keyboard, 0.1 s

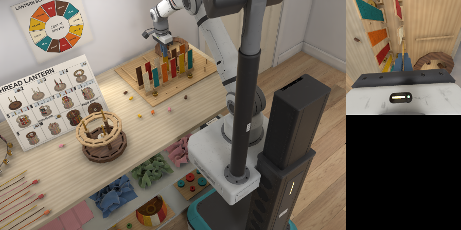R -125 950 1340, 0 100 0, -59 0 81, 4. Base. Camera 1092, -6 72 69, 100 9 0

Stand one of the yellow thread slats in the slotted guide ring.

> r22 x4
